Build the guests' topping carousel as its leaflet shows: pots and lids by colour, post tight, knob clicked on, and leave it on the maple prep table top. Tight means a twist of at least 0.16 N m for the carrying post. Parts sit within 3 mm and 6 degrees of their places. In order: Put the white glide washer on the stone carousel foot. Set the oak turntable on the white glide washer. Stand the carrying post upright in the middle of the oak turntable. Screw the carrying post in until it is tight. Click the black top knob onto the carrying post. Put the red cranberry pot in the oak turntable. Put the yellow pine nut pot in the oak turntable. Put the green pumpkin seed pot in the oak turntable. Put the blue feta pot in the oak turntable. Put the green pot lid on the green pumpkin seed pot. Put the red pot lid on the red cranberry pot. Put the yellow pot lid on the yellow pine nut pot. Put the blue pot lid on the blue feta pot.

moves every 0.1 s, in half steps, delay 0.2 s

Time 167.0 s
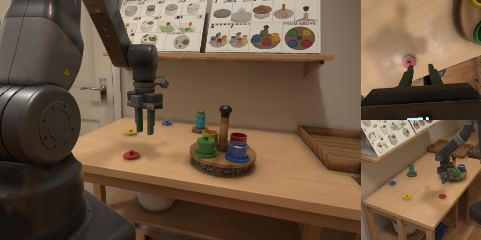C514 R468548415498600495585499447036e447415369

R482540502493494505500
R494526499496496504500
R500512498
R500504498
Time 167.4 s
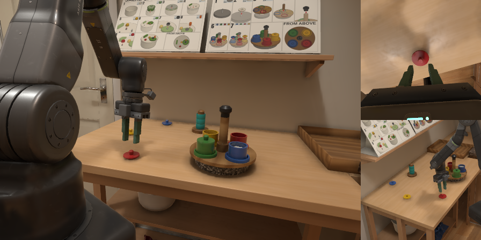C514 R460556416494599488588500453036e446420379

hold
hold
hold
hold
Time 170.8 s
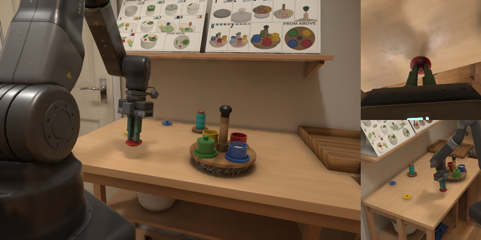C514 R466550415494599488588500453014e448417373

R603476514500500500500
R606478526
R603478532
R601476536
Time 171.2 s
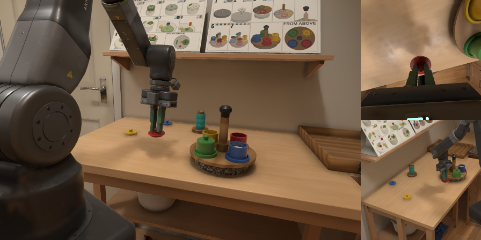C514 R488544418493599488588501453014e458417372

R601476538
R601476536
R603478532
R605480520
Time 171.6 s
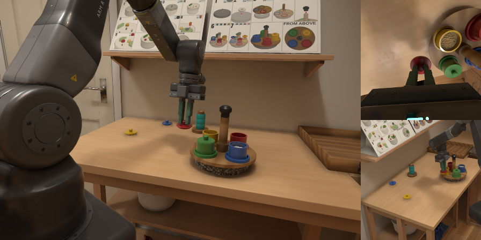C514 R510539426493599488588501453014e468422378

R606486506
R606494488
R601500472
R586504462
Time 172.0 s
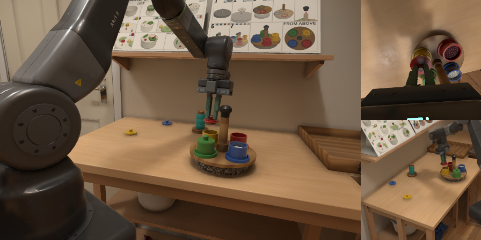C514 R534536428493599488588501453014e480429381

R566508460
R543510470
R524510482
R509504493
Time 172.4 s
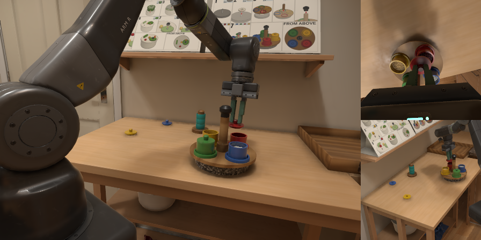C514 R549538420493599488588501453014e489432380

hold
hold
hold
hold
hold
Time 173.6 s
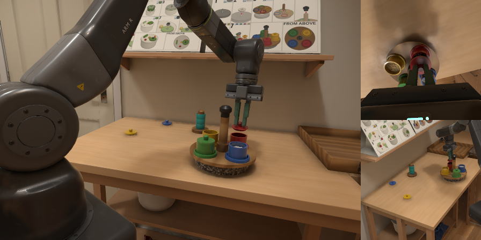C514 R550540419493599488588500453014e490433380

R498524500
R498520500
R498514498
R498506498
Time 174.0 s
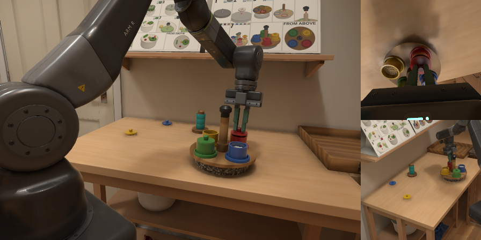C514 R550545419493599488588500453014e492435382

hold
hold
R498500498500500500515
hold
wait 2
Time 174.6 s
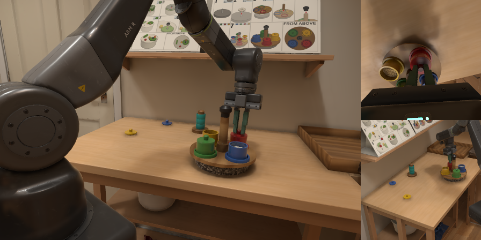C514 R550545419494599488588500453014e492435382

hold
hold
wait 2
R498484500
R496470502
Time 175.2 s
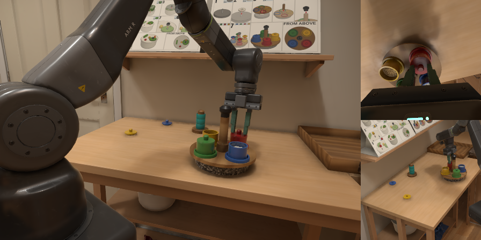C514 R550546419493599488588500453029e492435382

R481460506
R460462514
R433474528
R412490540
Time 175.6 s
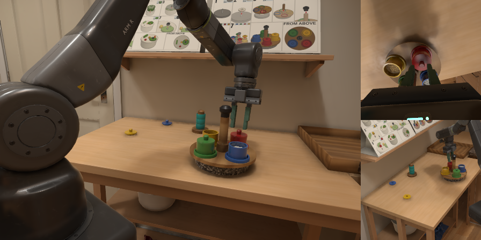C514 R547539420493599488588500453029e487431380

R403502545
R403510547500500500503
R405514547
R407516549
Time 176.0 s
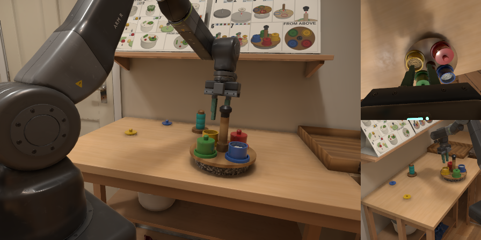C514 R529538429494599488588500453029e477428383

R407518549
R407520549
R409520551
R409520551
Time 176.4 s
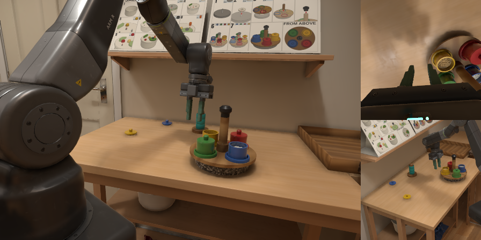C514 R506543442494599488588499453032e467429388

R409522551
R409522549502500502503
R411522550
R411522550
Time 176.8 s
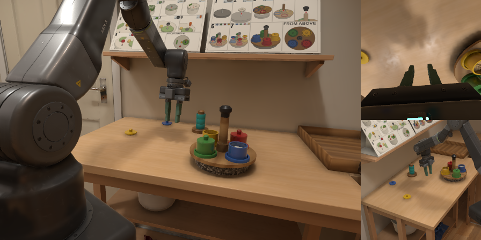C514 R488547453494599487588499453032e458432395

R409520551
R409520549
R409520547
R411518546
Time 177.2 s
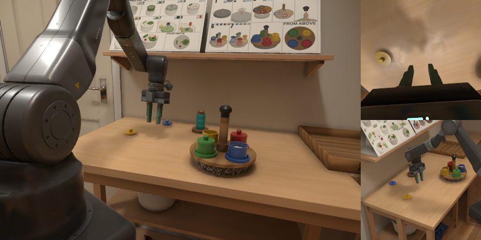C514 R466553466493599488588500453035e448437403

R422516541
R437512532
R458508520
R475506510
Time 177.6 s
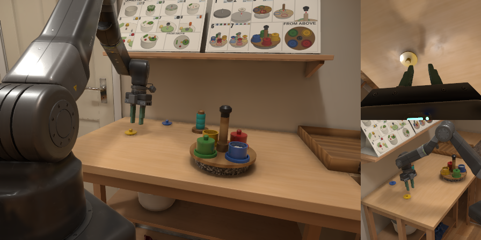C514 R450556475493599488588500453035e439443409

R490502503
hold
hold
hold
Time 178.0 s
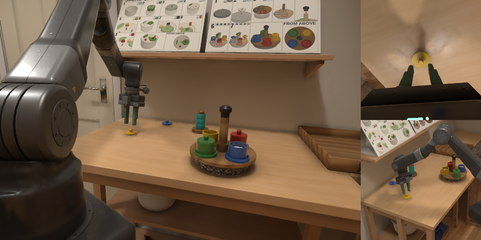C514 R445558477493599488588500453035e438445410

R500498498
R502498498
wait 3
R500506496
R500516496
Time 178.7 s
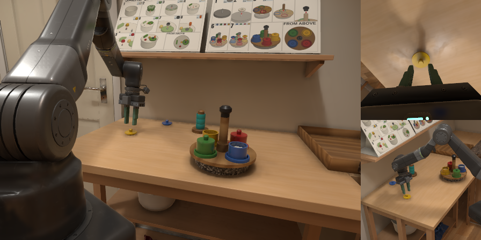C514 R445558477493599488588501453035e438445410

R500526496
R500530498
R500524498
R500514498
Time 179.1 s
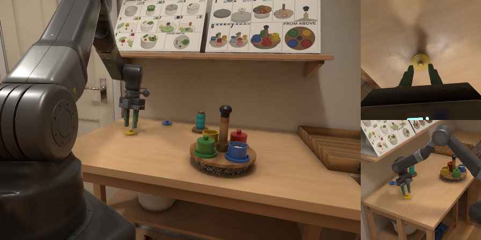C514 R445563477493599488588500453035e438447412

R500506496
hold
hold
R500498498500500500471
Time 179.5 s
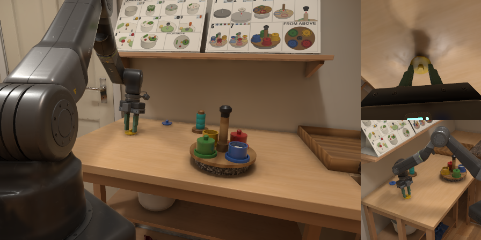C514 R445565477493599488588500453035e438448413

hold
hold
hold
hold
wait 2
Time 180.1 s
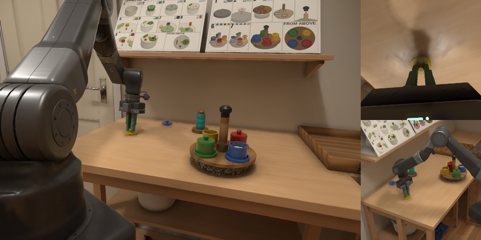C514 R445565477493599488588500453014e438448413

hold
R502488496
R509478493500498500500
R528472481500496500500
R551468469500494500500
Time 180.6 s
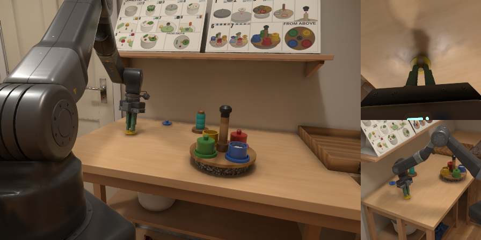C514 R446563477493599488588500453014e438447412

R570464457500492500500
R581462450500492500500
R585462448500492498500
R588462446498490498500
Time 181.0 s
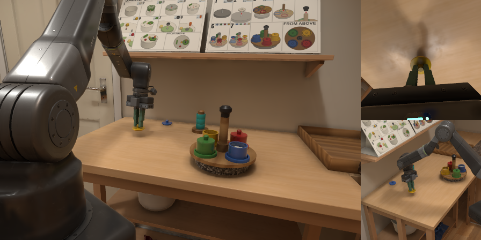C514 R460556468493599488591501458014e446439405

R588464446498490500500
R588466446500490500500
R588466444500490500500
R586466444500488498500
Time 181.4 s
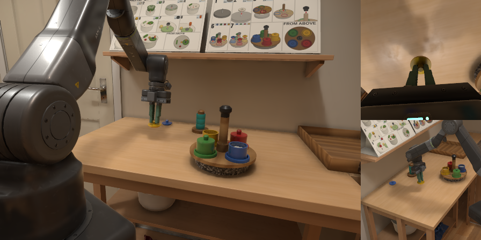C514 R482548455495599487594501466014e455433397

R586468444500488498500
R588470444500490500500
R590474444498490500500
R588476442498488500500
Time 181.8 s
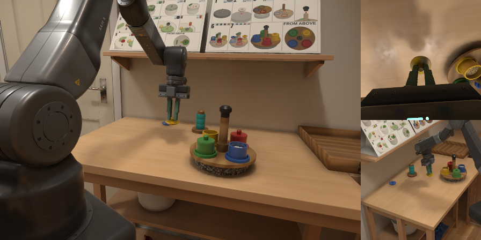C514 R498542445496599487596501473014e463428389

R586482440500488498500
R584486442500490498500
R573492449500490500500
R560498460500492500500
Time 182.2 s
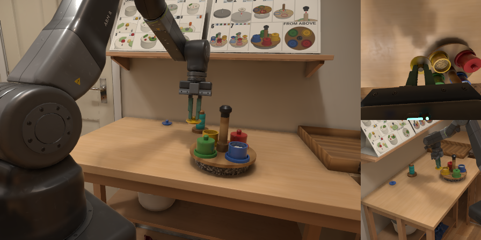C514 R518538432497599487598500481014e471426382

R539502472500494498500
R522504482
R509500491
R502498496
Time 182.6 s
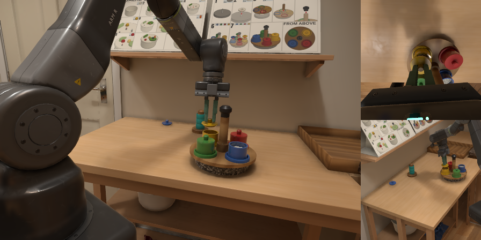C514 R527538425498599487599500486014e476426380

hold
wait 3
R496500500
hold
hold
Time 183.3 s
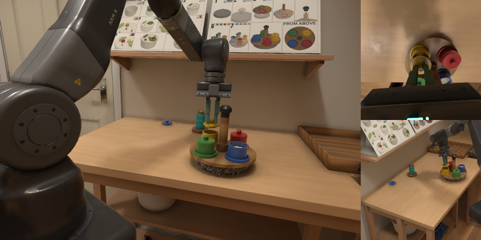C514 R528539425498599487599500486014e476426380

hold
R500506498
R500516498
R500524498
R498524498
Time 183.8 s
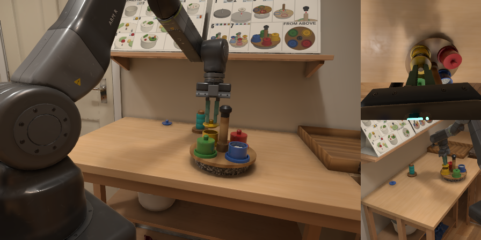C514 R527540425498599486599500486014e476427381

R498520498
R500514500
R500506498
R498500498
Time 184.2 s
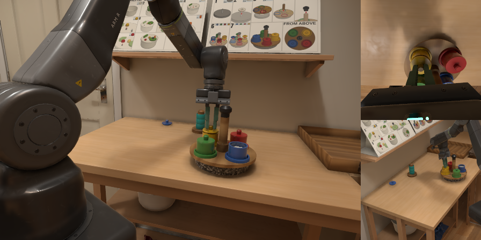C514 R528545425498599487599500486014e478428383

hold
hold
R498500498500500500515
hold
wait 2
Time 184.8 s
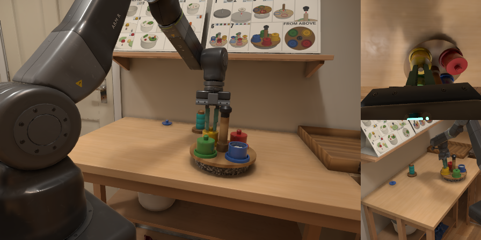C514 R528545425498599487599500486014e478428383

hold
hold
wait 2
R500484500
R498470504502498500500
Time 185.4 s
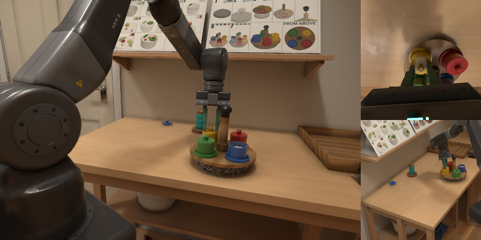C514 R527546425498599487599500486029e478428383

R482468520508496499500
R468472543516494498500
R451486570524490498500
R441500589528488499503
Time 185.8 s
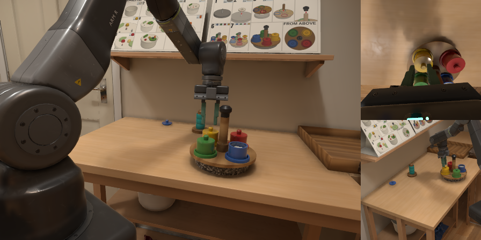C514 R524540430499600493599500489029e474426380

R440514599528488499500
R444522601530488499500
R446528601530488499500
R448530601530488501500
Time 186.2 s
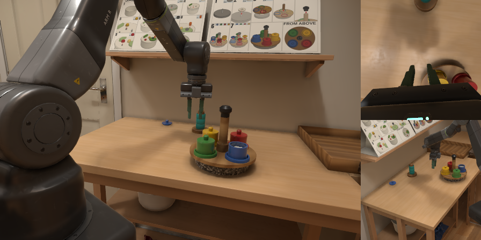C514 R510543454500599516600500499032e468426385

R450532602528488503500
R450532600528490503500
R450532602528490503500
R452530602526490502503
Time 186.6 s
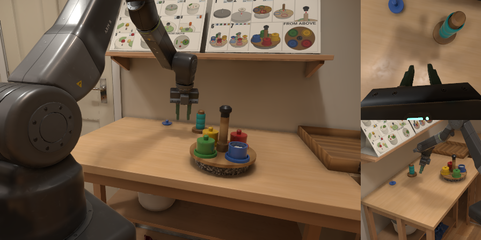C514 R501549474497594534600500507032e465433394

R454526604524490502500
R456522604524490502504
R460516607524490504500
R464510605524492504500
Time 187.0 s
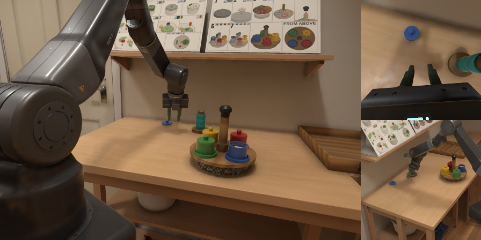C514 R491555497493587549599500514036e463442406

R471506594520492504500
R477502576516494504500
R485500553512496503500
R491500531508498501500
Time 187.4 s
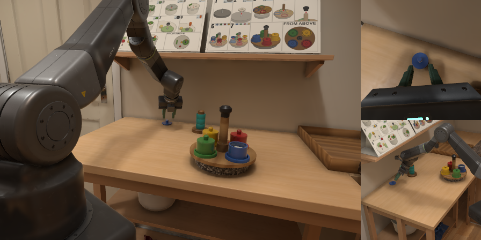C514 R483557519487578561598500520036e462453415

R497500512
hold
hold
hold
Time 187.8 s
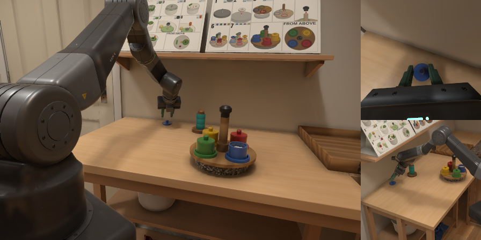C514 R483557522487577562598500521036e462456416

hold
hold
R502496496
hold
hold
R502498498
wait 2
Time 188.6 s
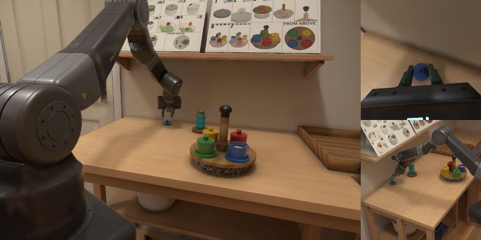C514 R483557522487577563598500521036e462455416

R500504498
R498514498
R498522498
R500526498
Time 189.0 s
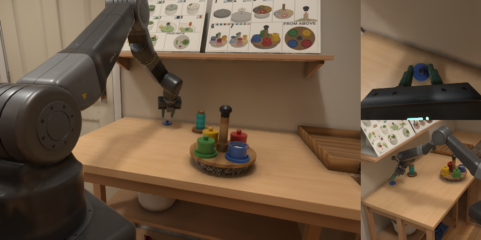C514 R483559522487577563598500521036e462456417

R500522498
R500512496
R500504496
hold
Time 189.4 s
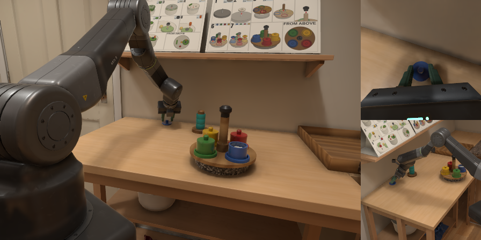C514 R483564522487577563598500521036e462459418

hold
R500498498502500500470
hold
hold
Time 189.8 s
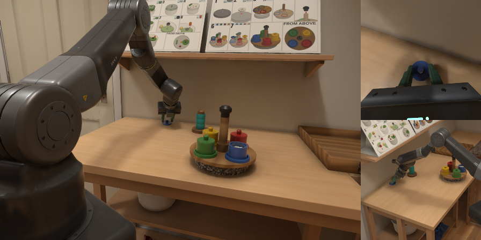C514 R483564522487577563598500521036e462459419

hold
hold
hold
hold
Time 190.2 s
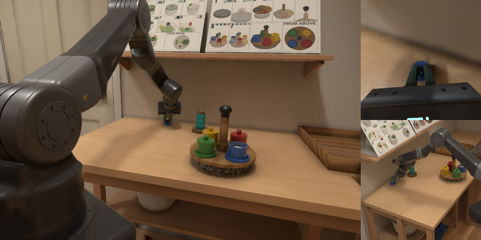C514 R483564522487576563598500521014e462459419

hold
R501486494
R501476488500498500500
R505464464
R508458438500498500500
R514450419500496500500
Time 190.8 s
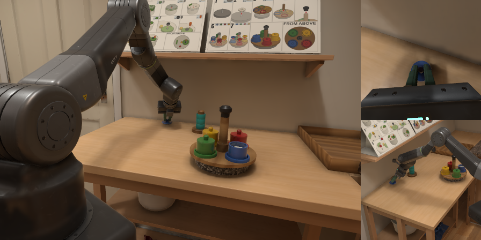C514 R483561521486576563598500522014e463455416

R521446408500494500500
R531446405
R537448405498496502500
R543452408498494502500
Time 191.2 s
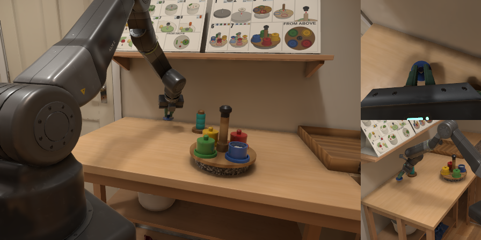C514 R487550503485576563597499524014e465440402

R547452410
R551452412500496500500
R555454413500496500500
R559456413500496500500
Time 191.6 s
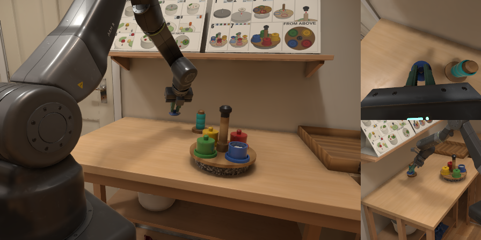C514 R496540483483576562596500527014e470429388

R560456415500496500500
R560454415498496500500
R560456417498496500500
R560456417500496500500
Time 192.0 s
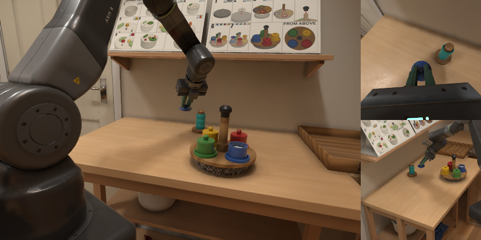C514 R509530465481576562596500530014e474422374

R562458416500496500500
R560458415
R558458415500498500500
R557458413500496500500
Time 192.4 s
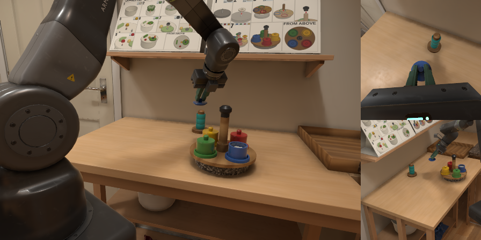C514 R522521446479576561595500532014e476418363

R555460413
R551462410498498500500
R545464408498498500500
R539474405500496500500
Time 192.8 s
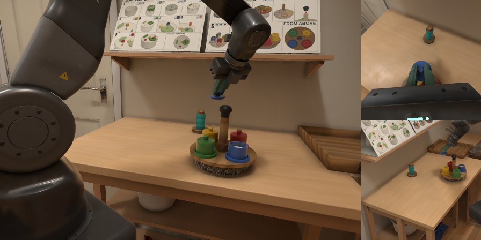C514 R535512427478576561594500534014e478416353

R531490407
R522520420500498500500
R512550435
R506580456498498500500
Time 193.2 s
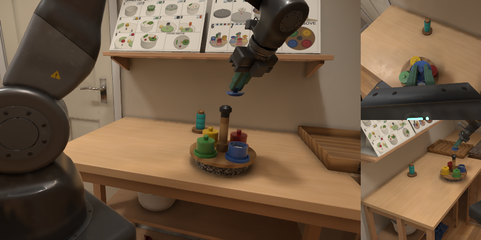C514 R543509407477576561593500536014e481415346

R503594472
R499586486500498500500
R497568492
R498550496
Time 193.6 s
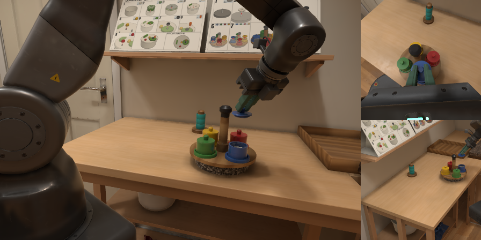C514 R544527398475576560593501537014e491420348

R498536498
R498520500
hold
R496498500
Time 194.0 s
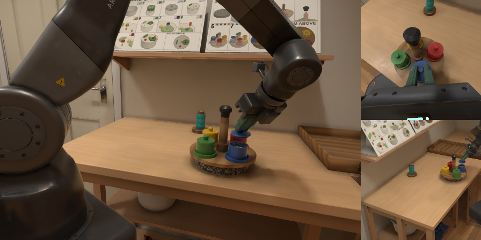C514 R545537398475576560593501538014e496423349

hold
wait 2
R496498500
R494498501
hold
